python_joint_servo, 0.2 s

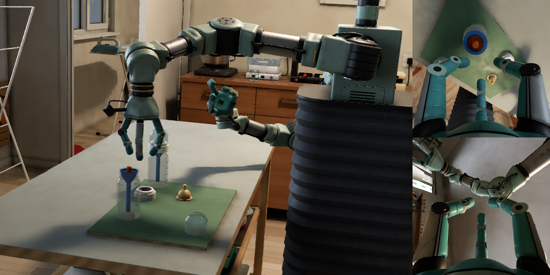R joints 23 8 -29 94 -62 62 54, 448 80 305, 1 84 54, -35 -50 79, 30, tips 0 -23 146, 20 11 146, -20 12 146. L joints 98 -8 109 69 -77 -90 133, 574 413 179, -1 0 -100, 96 -28 -1, 49, tips 0 34 146, 28 -16 146, -28 -16 146. Torso joints 416. Camera 116 1749 565, 20 -95 -23, -97 -22 5
right.servo_j([0.395, 0.141, -0.511, 1.637, -1.075, 1.084, 0.935])
right.gripper.move(0.030)
right.move_thumb(0.000, -0.023, 0.146)
right.move_index(0.020, 0.011, 0.146)
right.move_middle(-0.020, 0.012, 0.146)
left.servo_j([1.702, -0.136, 1.906, 1.206, -1.353, -1.579, 2.313])
left.gripper.move(0.049)
left.move_thumb(0.000, 0.034, 0.146)
left.move_index(0.028, -0.016, 0.146)
left.move_middle(-0.028, -0.016, 0.146)
torso.move(0.416)

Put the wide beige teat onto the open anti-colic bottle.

right.servo_j([0.396, 0.141, -0.511, 1.637, -1.076, 1.081, 0.938])
right.move_thumb(0.000, -0.022, 0.146)
right.move_index(0.020, 0.012, 0.146)
left.servo_j([1.694, -0.299, 1.951, 1.445, -1.321, -1.490, 2.256])
left.gripper.move(0.055)
left.move_thumb(0.000, 0.036, 0.146)
left.move_index(0.031, -0.018, 0.146)
left.move_middle(-0.031, -0.018, 0.146)
